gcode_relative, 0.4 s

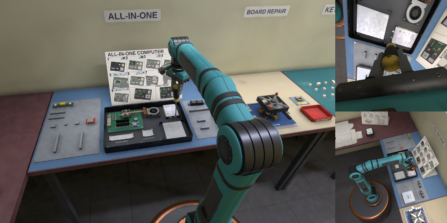R 556 87 185, -1 0 -100, 79 61 -1, 31. Camera -293 213 786, 75 -8 -65, -7 -100 3

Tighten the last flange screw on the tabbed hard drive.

G91 G1 X-1.5 Y-3.5 Z0.3 A0.0 B0.2 C47.4 S21.4
